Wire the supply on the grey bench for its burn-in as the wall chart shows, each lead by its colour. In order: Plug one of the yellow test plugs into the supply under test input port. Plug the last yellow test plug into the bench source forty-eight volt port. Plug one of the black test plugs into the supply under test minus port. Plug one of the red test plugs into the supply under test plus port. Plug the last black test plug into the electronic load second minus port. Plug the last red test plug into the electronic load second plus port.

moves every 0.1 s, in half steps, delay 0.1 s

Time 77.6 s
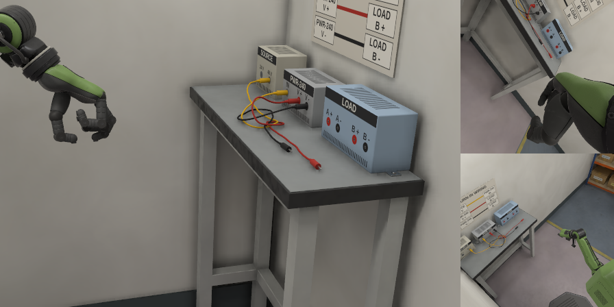C521 R447590498512594468592502539012t517528607i517566608m506543574r490540566e356570508

B559497447
B564497443
R501502499 B567496441
B570496439
B571496439
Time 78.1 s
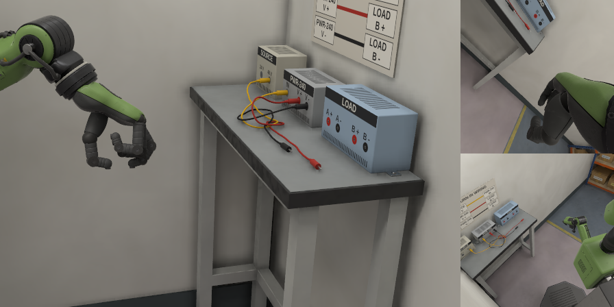C521 R465590472506594467597502522012t517528607i517566608m506543574r490540566e375570498

B570496440
B568495440
B565496444
B561496450
B556497454
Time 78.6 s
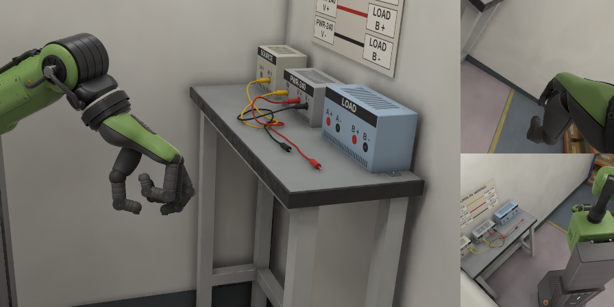C521 R481590434498594466600502500012t517528607i517566608m506543574r490540566e398570480

B549497460
B541498467
B533498474
B524498481
R499498502 B515499489
